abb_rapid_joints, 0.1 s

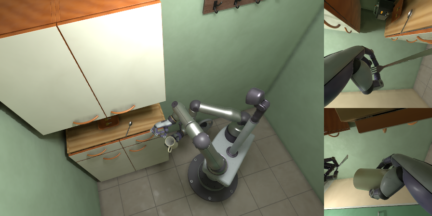R joints -22 84 112 -66 -98 118, 385 219 875, -40 61 68, 62 73 -29, 64, tips 17 13 137, 26 94 138, 5 93 138, -15 87 134. L joints -25 18 98 98 -90 -123, 436 315 1085, -21 69 -69, -87 -46 -19, 0, tips 16 -34 113, 25 -68 114, 6 -32 79, -11 -28 70. Camera 32 741 2414, 33 -41 -85, -82 -58 -4
T_ROB_R: MoveAbsJ [-22.1,83.6,112.0,-66.2,-97.9,118.4], vmax, fine, tool0;
T_ROB_R: g_MoveTo 63.8;
T_ROB_R: Set_thumb [16.5,13.2,136.6];
T_ROB_R: Set_index [26.4,93.6,137.6];
T_ROB_R: Set_middle [5.5,93.4,138.1];
T_ROB_R: Set_ring [-15.0,87.3,133.6];
T_ROB_L: MoveAbsJ [-24.6,18.0,97.8,98.2,-90.0,-122.5], vmax, fine, tool0;
T_ROB_L: g_MoveTo 0.0;
T_ROB_L: Set_thumb [16.4,-34.3,112.5];
T_ROB_L: Set_index [24.6,-67.6,114.1];
T_ROB_L: Set_middle [5.5,-31.5,78.7];
T_ROB_L: Set_ring [-11.0,-27.6,70.5];

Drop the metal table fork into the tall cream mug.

T_ROB_R: MoveAbsJ [-22.2,83.6,112.1,-66.1,-98.0,118.4], vmax, fine, tool0;
T_ROB_R: g_MoveTo 48.8;
T_ROB_R: Set_thumb [19.0,34.4,133.6];
T_ROB_R: Set_index [26.4,80.6,137.0];
T_ROB_R: Set_middle [5.0,86.0,137.0];
T_ROB_R: Set_ring [-15.5,86.1,133.5];
T_ROB_L: MoveAbsJ [-27.7,17.5,101.4,95.9,-94.1,-126.1], vmax, fine, tool0;
T_ROB_L: Set_thumb [18.9,-43.5,109.0];
T_ROB_L: Set_index [23.6,-56.9,107.4];
T_ROB_L: Set_middle [5.5,-31.5,78.6];
T_ROB_L: Set_ring [-11.0,-27.6,70.3];
